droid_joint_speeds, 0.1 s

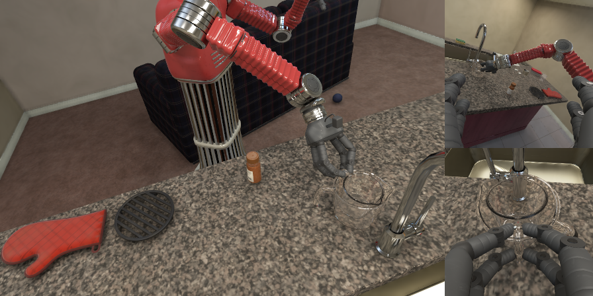R joints -57 138 21 86 -122 44 19, 656 -534 1016, 53 -50 -68, -69 -73 0, 6, tips 18 -12 145, 18 11 145, -18 11 145, -18 -11 145. L joints 47 26 -14 116 -77 69 -88, 455 41 1302, 8 -99 -7, -89 -10 44, 126, tips 18 74 147, 18 -74 147, -18 -74 147, -18 74 147. Torso joints 497. Camera 643 -1093 1574, -38 66 -64, 91 39 -15

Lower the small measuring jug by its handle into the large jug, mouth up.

[-0.01, 0.00, 0.00, -0.01, 0.01, -0.01, -0.01, 1.00, 0.010, -0.090, 0.040, 0.000, 0.120, 0.060, 0.000, 0.120, 0.050, 0.000, -0.110, 0.050, 0.00, 0.00, 0.00, -0.01, 0.00, 0.00, 0.00, 0.00, 0.000, 0.000, 0.000, 0.000, 0.000, 0.000, 0.000, 0.000, 0.000, 0.000, 0.000, 0.000, 0.000]
